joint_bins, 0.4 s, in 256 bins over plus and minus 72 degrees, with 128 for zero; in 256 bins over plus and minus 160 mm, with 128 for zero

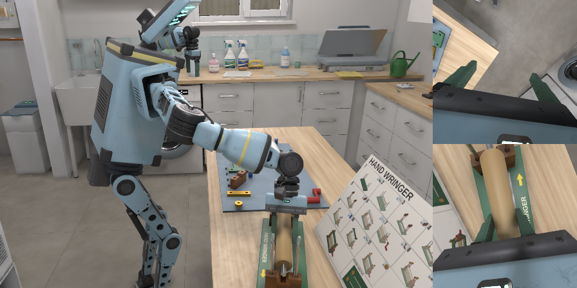R joints 114 103 -117 74 -110 74 105, 178 -819 76, -24 -32 -91, -80 60 0, 42. L joints 122 63 -79 117 -73 108 -122, 388 304 335, 0 1 -100, 0 100 1, 110. Torso joints 471. Base. Camera -334 -1443 689, 41 83 -38, 89 -45 -1

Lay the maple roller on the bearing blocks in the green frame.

127 127 125 127 130 124 129 75 128 128 128 128 128 128 128 255 128 128 128 128
